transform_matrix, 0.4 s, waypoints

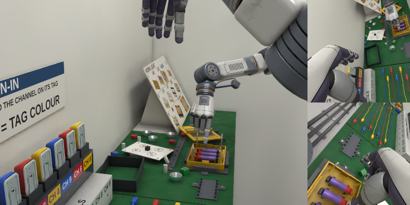R 388 -185 108, 0 0 -100, -1 100 0, 70, tips 15 -11 123, 16 105 124, 6 43 79, -10 41 66, -21 39 60. L 440 270 479, 0 0 -100, -42 91 0, 96, tips 15 12 123, 21 -106 124, 4 -106 125, -13 -107 122, -28 -104 102. Base. Camera 307 1038 538, 20 -95 -25, -98 -22 2
right matrix: -1.000 -0.013 0.000 0.388 -0.013 1.000 -0.001 -0.185 0.000 -0.001 -1.000 0.108; gripper: 0.070; thumb: 0.015 -0.011 0.123; index: 0.016 0.105 0.124; middle: 0.006 0.043 0.079; ring: -0.010 0.041 0.066; little: -0.021 0.039 0.060
left matrix: -0.906 -0.424 0.002 0.440 -0.424 0.906 0.002 0.270 -0.003 0.000 -1.000 0.479; gripper: 0.096; thumb: 0.015 0.012 0.123; index: 0.021 -0.106 0.124; middle: 0.004 -0.106 0.125; ring: -0.013 -0.107 0.122; little: -0.028 -0.104 0.102
base: 0.000 0.000 0.000

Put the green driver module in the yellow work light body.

right matrix: -0.998 -0.066 0.000 0.393 -0.066 0.998 -0.001 -0.177 0.000 -0.001 -1.000 0.102; gripper: 0.052; thumb: 0.015 0.004 0.124; index: 0.015 0.094 0.125; middle: 0.006 0.043 0.074; little: -0.021 0.040 0.059
